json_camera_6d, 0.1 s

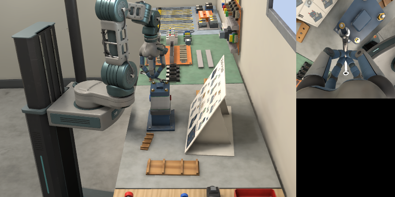R 21 -114 1849, 5 90 44, -99 -1 13, 9, tips 0 -15 158, 12 0 159, 0 13 158, -13 0 158. Base. Camera 1713, -5 -90 -44
{"arm": {"position": [0.021, -0.114, 1.849], "rotation": [-0.118, 0.440, -0.890, -0.992, -0.006, 0.129], "gripper": 0.009, "thumb": [0.000, -0.015, 0.158], "index": [0.012, 0.000, 0.159], "middle": [0.000, 0.013, 0.158], "ring": [-0.013, 0.000, 0.158]}, "base": [0.000, 0.000, 0.000]}

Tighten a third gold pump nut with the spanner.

{"arm": {"position": [0.023, -0.113, 1.847], "rotation": [-0.114, 0.439, -0.891, -0.992, -0.004, 0.125], "gripper": 0.000, "thumb": [0.000, 0.000, 0.150], "index": [-0.013, 0.000, 0.143], "middle": [0.000, -0.009, 0.145], "ring": [0.011, 0.000, 0.144]}, "base": [0.000, 0.000, 0.000]}
